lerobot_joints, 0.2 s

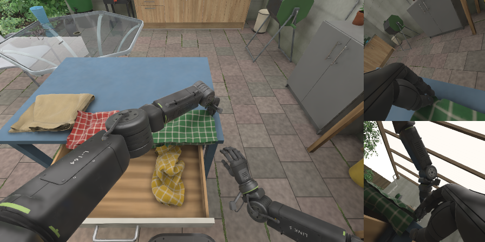R joints 0 52 -56 103 -116 -50 150, 423 -164 796, 83 39 -40, 37 17 91, 40, tips 13 13 104, 17 66 105, 3 66 105, -10 66 103, -23 68 92. L joints 70 -12 -84 35 61 -42 15, 637 -141 821, 2 -1 -100, -80 60 -2, 0, tips 13 -33 105, 21 -40 105, 3 -41 106, -10 -39 102, -23 -40 92. Torso joints 697. Base. Head 0 50. Camera 130 -2 1363, 64 0 -77, 0 -100 0
{"right_j1.pos": -0.3, "right_j2.pos": 51.9, "right_j3.pos": -56.3, "right_j4.pos": 102.9, "right_j5.pos": -115.9, "right_j6.pos": -50.3, "right_j7.pos": 150.0, "right_grip.pos": 50, "right_thumb_x.pos": 12.7, "right_thumb_y.pos": 12.7, "right_thumb_z.pos": 104.4, "right_index_x.pos": 17.4, "right_index_y.pos": 65.9, "right_index_z.pos": 105.2, "right_middle_x.pos": 3.4, "right_middle_y.pos": 65.6, "right_middle_z.pos": 105.1, "right_ring_x.pos": -10.2, "right_ring_y.pos": 66.0, "right_ring_z.pos": 102.6, "right_little_x.pos": -22.9, "right_little_y.pos": 67.9, "right_little_z.pos": 92.1, "left_j1.pos": 70.0, "left_j2.pos": -11.8, "left_j3.pos": -83.7, "left_j4.pos": 34.5, "left_j5.pos": 60.8, "left_j6.pos": -42.4, "left_j7.pos": 15.0, "left_grip.pos": 0, "left_thumb_x.pos": 12.5, "left_thumb_y.pos": -32.9, "left_thumb_z.pos": 105.2, "left_index_x.pos": 21.2, "left_index_y.pos": -40.5, "left_index_z.pos": 105.1, "left_middle_x.pos": 3.3, "left_middle_y.pos": -41.1, "left_middle_z.pos": 106.1, "left_ring_x.pos": -10.2, "left_ring_y.pos": -38.6, "left_ring_z.pos": 101.7, "left_little_x.pos": -22.7, "left_little_y.pos": -40.0, "left_little_z.pos": 91.6, "t1.pos": 696.9, "forward.pos": 0.0, "left.pos": 0.0, "turn_left.pos": 0.0, "pan.pos": 0.0, "tilt.pos": 49.9}

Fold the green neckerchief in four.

{"right_j1.pos": -0.2, "right_j2.pos": 51.9, "right_j3.pos": -56.3, "right_j4.pos": 102.9, "right_j5.pos": -115.9, "right_j6.pos": -50.3, "right_j7.pos": 150.0, "right_grip.pos": 50, "right_thumb_x.pos": 12.8, "right_thumb_y.pos": 12.5, "right_thumb_z.pos": 104.3, "right_index_x.pos": 17.4, "right_index_y.pos": 65.9, "right_index_z.pos": 105.2, "right_middle_x.pos": 3.4, "right_middle_y.pos": 65.7, "right_middle_z.pos": 105.0, "right_ring_x.pos": -10.2, "right_ring_y.pos": 66.1, "right_ring_z.pos": 102.6, "right_little_x.pos": -22.8, "right_little_y.pos": 68.1, "right_little_z.pos": 92.1, "left_j1.pos": 68.9, "left_j2.pos": -9.5, "left_j3.pos": -84.3, "left_j4.pos": 37.7, "left_j5.pos": 57.0, "left_j6.pos": -37.4, "left_j7.pos": 18.6, "left_grip.pos": 0, "left_thumb_x.pos": 13.8, "left_thumb_y.pos": -50.4, "left_thumb_z.pos": 98.4, "left_index_x.pos": 16.6, "left_index_y.pos": -31.1, "left_index_z.pos": 100.7, "left_middle_x.pos": 3.8, "left_middle_y.pos": -35.5, "left_middle_z.pos": 103.2, "left_ring_x.pos": -10.1, "left_ring_y.pos": -38.4, "left_ring_z.pos": 101.7, "left_little_x.pos": -22.7, "left_little_y.pos": -39.9, "left_little_z.pos": 91.6, "t1.pos": 696.9, "forward.pos": 0.0, "left.pos": 0.0, "turn_left.pos": 0.0, "pan.pos": -0.2, "tilt.pos": 49.9}
